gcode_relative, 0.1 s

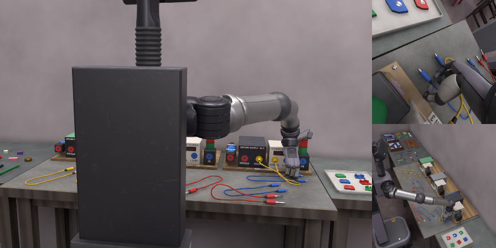R 533 -436 5, 40 5 -92, -91 -12 -40, 11, tips 14 23 90, 15 56 90, 5 36 62, -9 34 55. Base. Camera -902 -233 469, 97 14 -19, 14 -99 1

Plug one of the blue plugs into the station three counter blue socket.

G91 G1 X0.0 Y0.0 Z0.0 A0.0 B0.0 C0.0 S16.9
